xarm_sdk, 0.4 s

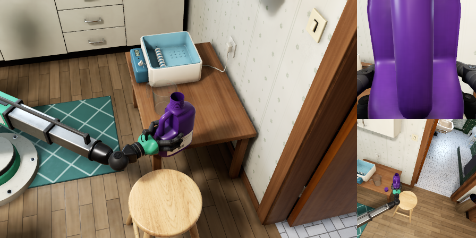R 900 -433 204, 92 40 0, 40 -92 0, 83, tips 18 -50 147, 18 49 148, -18 49 147, -18 -50 148. Camera 668 -1299 1274, 19 64 -74, 97 -24 4
arm.set_servo_cartesian([900.5, -433.1, 203.7, 92.1, -89.9, 111.5])
arm.set_gripper_position(560)
arm.move_thumb(17.6, -49.9, 146.7)
arm.move_index(18.4, 49.2, 147.9)
arm.move_middle(-18.4, 48.6, 146.8)
arm.move_ring(-18.4, -49.9, 147.7)

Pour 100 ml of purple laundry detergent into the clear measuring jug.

arm.set_servo_cartesian([964.4, -359.7, 208.6, 84.7, -85.7, 125.8])
arm.set_gripper_position(460)
arm.move_thumb(18.0, -21.8, 143.7)
arm.move_index(18.4, 11.3, 141.9)
arm.move_middle(-18.4, 8.4, 138.9)
arm.move_ring(-18.4, -12.0, 142.7)
